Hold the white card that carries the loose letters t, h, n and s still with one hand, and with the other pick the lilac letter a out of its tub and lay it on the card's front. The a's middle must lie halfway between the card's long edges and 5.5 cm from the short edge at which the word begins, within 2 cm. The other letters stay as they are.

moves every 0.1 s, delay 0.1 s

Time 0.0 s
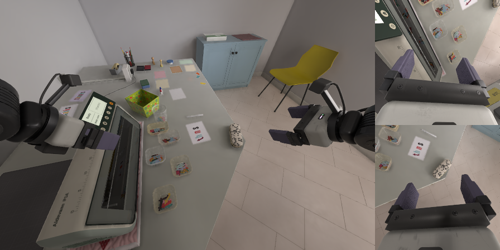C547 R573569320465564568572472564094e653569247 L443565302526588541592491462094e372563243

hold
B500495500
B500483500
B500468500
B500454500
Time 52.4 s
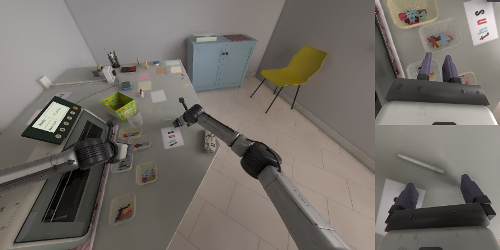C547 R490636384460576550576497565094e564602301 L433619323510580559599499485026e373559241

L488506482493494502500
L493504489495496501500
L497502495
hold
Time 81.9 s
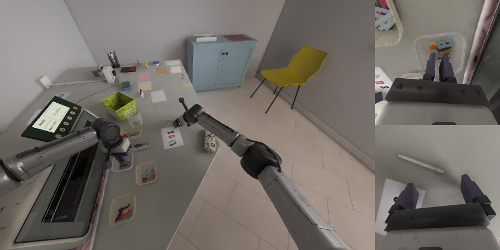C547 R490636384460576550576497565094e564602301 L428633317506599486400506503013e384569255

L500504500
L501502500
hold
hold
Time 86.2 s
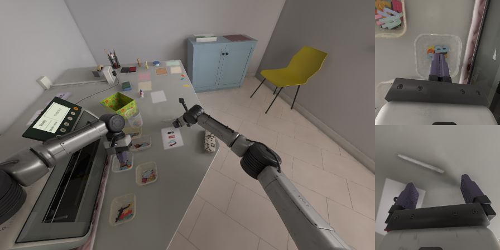C547 R487639382459576550576497565094e561605298 L424634313509587452401502485000e392574261

L500501500
L499502500
hold
hold
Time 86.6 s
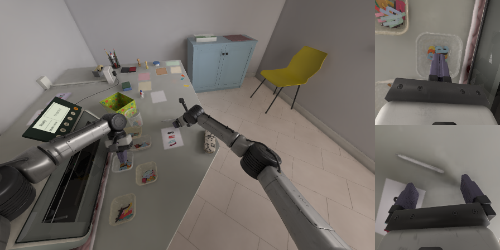C547 R487639382459576550576497565094e561605298 L424635313510585448402500482000e394576262

hold
L500500500500500500510
L500500500500500500507
hold
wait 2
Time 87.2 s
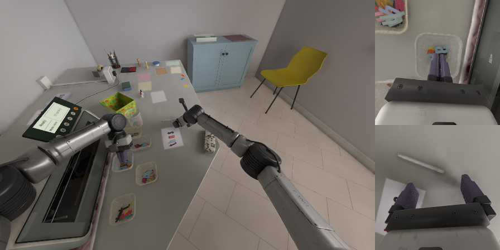C547 R487639382459576550576497565094e561605298 L424635313510585448402500482006e394576262

hold
hold
hold
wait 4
L500500499502500501500
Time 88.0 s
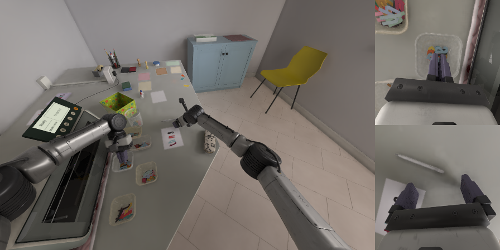C547 R487639382459576550576497565094e561605298 L424635313510585448402500482004e394576262

L501501499505500501500
L500502500510499501500
L500502500513499502500
L500502500515500503500
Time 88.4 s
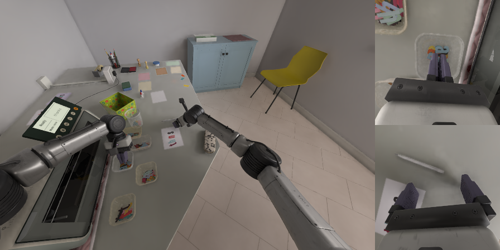C547 R487639382459576550576497565094e561605298 L424636313508590457402500481004e391575260

L500503500516500503500
L500504500515500503500e485491486
L500504500515499503500
L500503500515499503500
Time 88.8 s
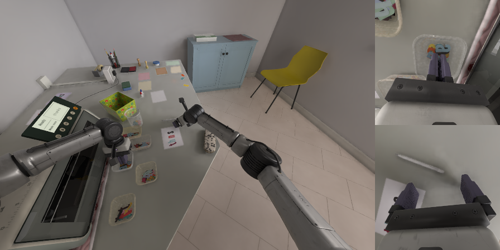C547 R490636384460576550576497565094e564603301 L427634316503598479402500482004e387568258

L500502500515500502500
L499503500515500503500
L499503501515500503500
L500503501515500503500
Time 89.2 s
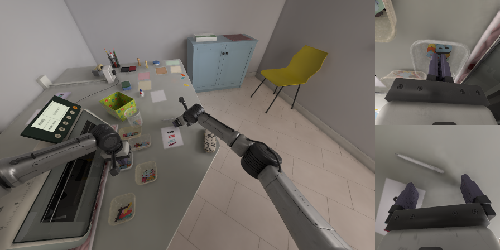C547 R490636384460576550576497565094e564602301 L427635316499600502402499481004e382566253

L500503501515499502500
L500502501511500502500
L500501500507500501500
hold
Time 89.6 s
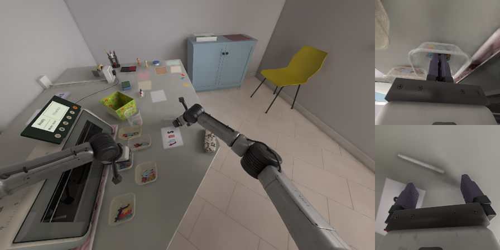C547 R490636384460576550576497565094e564602301 L427636317496598520402500481004e378566249

hold
hold
L500500500500500500497
hold
hold
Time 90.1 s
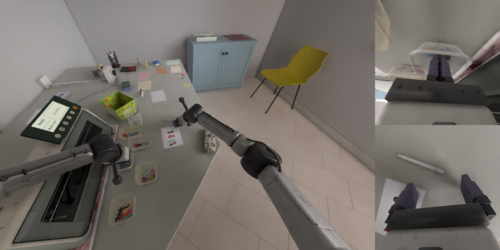C547 R490636384460576550576497565094e564602301 L427636317496597522402500481004e377567248

hold
hold
hold
hold
hold
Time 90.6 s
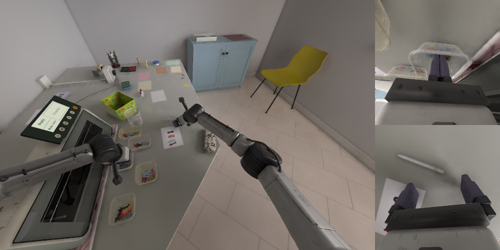C547 R490636384460576550576497565094e564602301 L427636317496597522402500481000e377567248

hold
hold
L500497500
L500494500e502493502
L500490500499501500500e501490500
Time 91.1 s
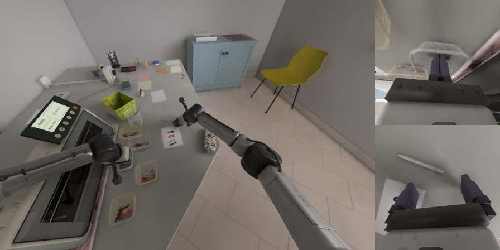C547 R490636384460576550576497565094e564602301 L427635317496597522402500481000e377566248

L500487500497502500500e501492500
L499483499494505500500
L500479500493508499500
L501482501493512499500
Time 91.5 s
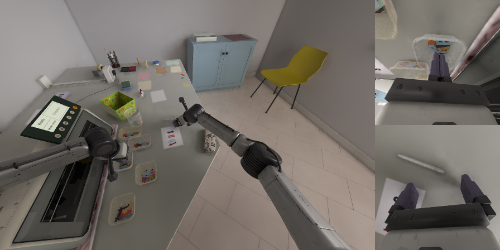C547 R490636384460576550576497565094e564602301 L427628317497599517401500486000e378563248

L501485501493514500500
L501487500493514500500
L501489501494513500500
L500493500496509500500
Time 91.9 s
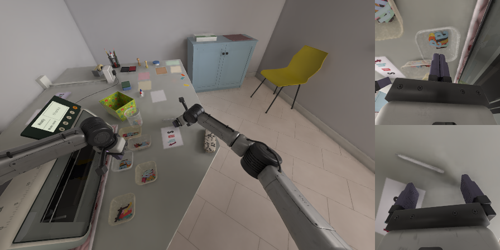C547 R490636384460576550576497565094e564602301 L427621317500600505400500509000e380560250

L500496500498505500500
L500498500499503500500
hold
hold
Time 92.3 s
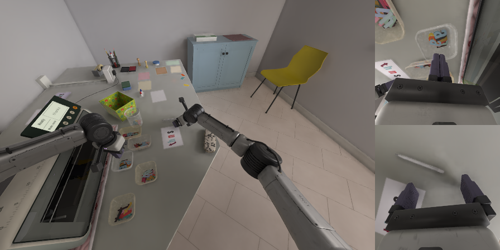C547 R490636384460576550576497565094e564602301 L427620317501600503401500514000e380559250

L504501501500501500500
L508501502500504500500
L514501504500509500500
L519501506500513500500e512497512
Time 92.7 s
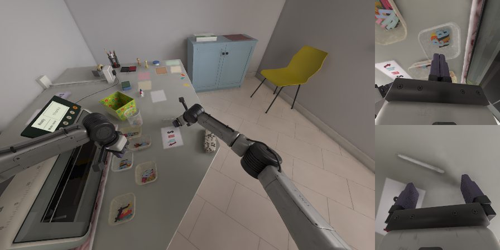C547 R490636384460576550576497565094e564602301 L429621318501600503402500518000e381560251

L523502508500515500500
L524501509500516500500
L525502508500517500500
L525502508500517500500
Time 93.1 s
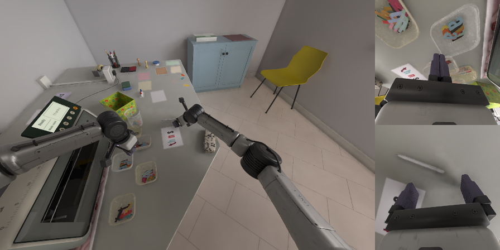C547 R490636384460576550576497565094e564602301 L439621321501600503409500541000e387560257

L525502508500517500500
L524502509500517500500
L524503510500517500500
L523504512500517500500e521501514
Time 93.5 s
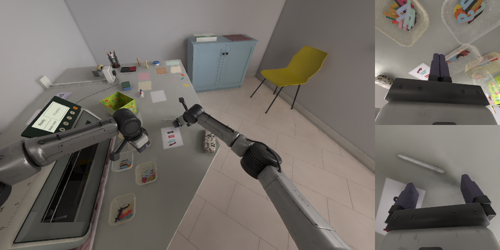C547 R490636384460576550576497565094e564602301 L450622325502600502422500563000e395562263

L521506515501517499500
L519507518501517499500
L517509521500516500500
L515510524500516500500
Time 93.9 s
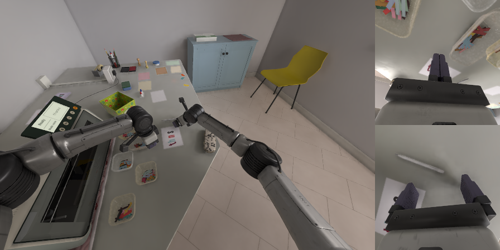C547 R490636384460576550576497565094e564602301 L459625332503600502441500581000e404564269

L513513526501516499500
L512513527501516499500
L510512524501514500500
L508510521501512500500
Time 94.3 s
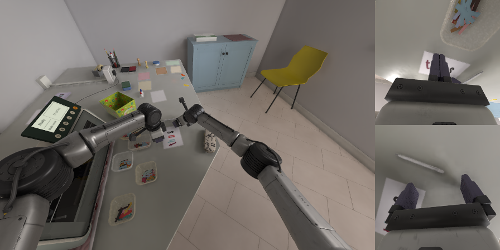C547 R490636385460576550576497565094e564602301 L465631345505600501464501593000e419571277

L504507515501508500500
L502504509500505500500
L501502504
hold
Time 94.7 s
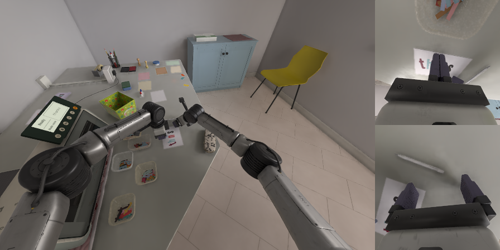C547 R490636384460576550576497565094e564602301 L466633349505600501472501596000e425574278

hold
hold
L501500500
L503500500499500500500
L506501501498500499500
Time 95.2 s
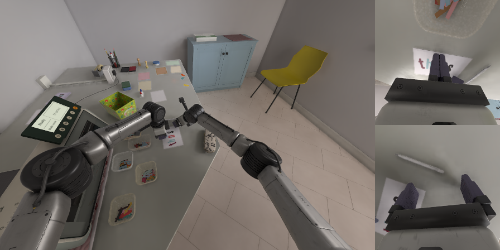C547 R490636384460576550576497565094e564602301 L467633349505600501472500596000e425574278

L508503502497501499500
L510503502496501500500
L511503502495501500500
L510504502495501499500
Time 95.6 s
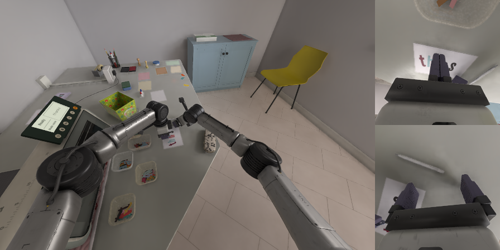C547 R490636384460576550576497565094e564602301 L471634350506600495474507596000e433576280

L508504501
L505504501498500500500
L502504500
L501503500
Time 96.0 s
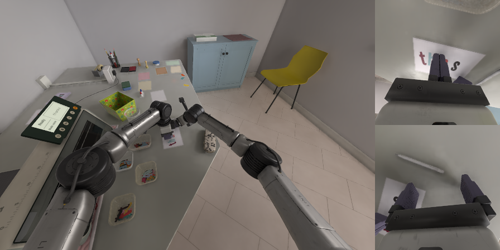C547 R490636384460576550576497565094e564602301 L473636351506599491474511596000e438578281

L500502500
hold
L500501500
hold
hold
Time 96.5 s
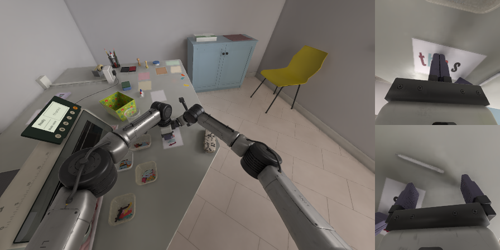C547 R490636384460576550576497565094e564602301 L473637351506599491474511596000e439579281

L500500500500500500507
hold
hold
hold
hold
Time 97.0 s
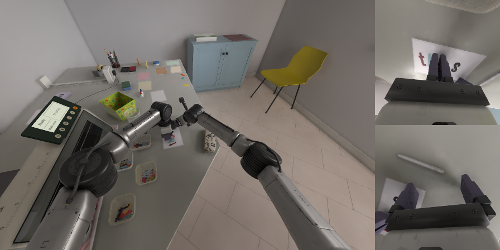C547 R490636384460576550576497565094e564602301 L473637351506599491474511596004e439579281

hold
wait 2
L500501500502500501505
L500502500503500501500
L500502500503500501500e495496500
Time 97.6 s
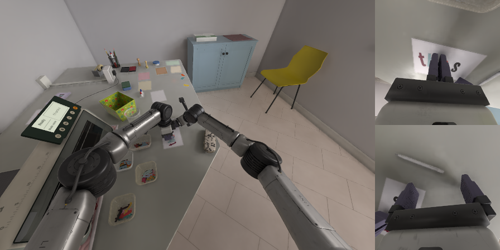C547 R490636384460576550576497565094e564602301 L474637351505600493474509596004e439579281

L500502500504500502500
L502502500504500502500
L503503501503500501500
L504502501502500501500
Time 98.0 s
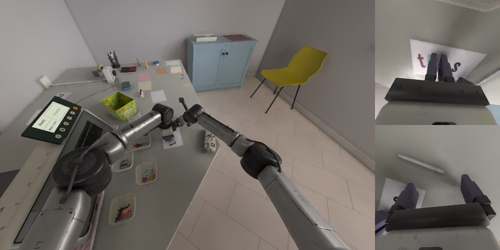C547 R490636384460576550576497565094e564602301 L474638351503600498474503596008e436578280

L504502501502500501500
hold
hold
hold
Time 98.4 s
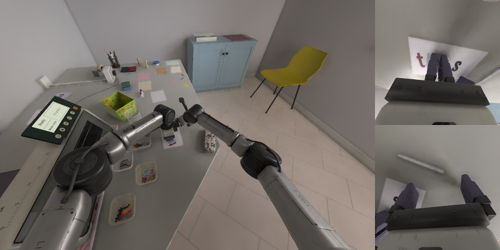C547 R490636384460576550576497565094e564602301 L475639351502600500474500596008e437578280

L500500500500500500507
hold
hold
hold
L500500499500500500506
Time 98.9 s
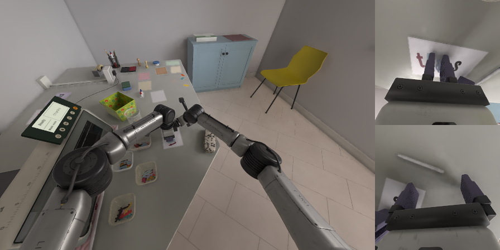C547 R490636384460576550576497565094e564602301 L475639352502600500474500596015e437578280

hold
L500500500
hold
L500500500500500500505
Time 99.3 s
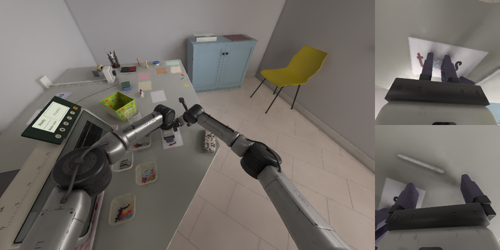C547 R490636384460576550576497565094e564602301 L475639351502600500474500596021e436578280

hold
hold
hold
L500500500500500500504
hold
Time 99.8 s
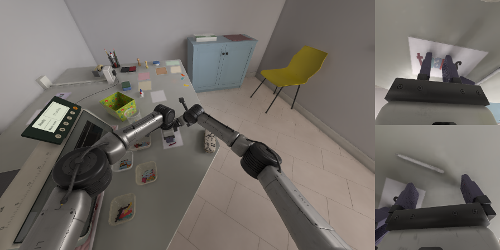C547 R490636384460576550576497565094e564602301 L475639351502600500474500596026e436578280

L500500500500500500504
hold
L500500500500500500506
hold
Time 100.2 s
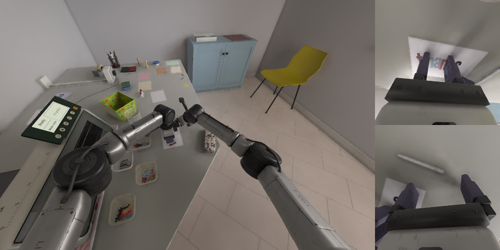C547 R490636384460576550576497565094e564602301 L475639351502600500474500596038e436578280

hold
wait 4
L500496499
R500500500 L498491499500500501540
R500497500 L494485498500500501540
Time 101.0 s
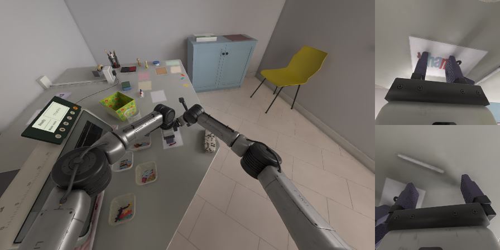C547 R490636384460576550576497565094e564602301 L475638351502600500474500596040e436577280

R500493500 L490481495500500502540
R501489499 L484477490499500503540
R505485498 L480474487498500505540e478478495
R512480496 L479476487498500505540e479478494
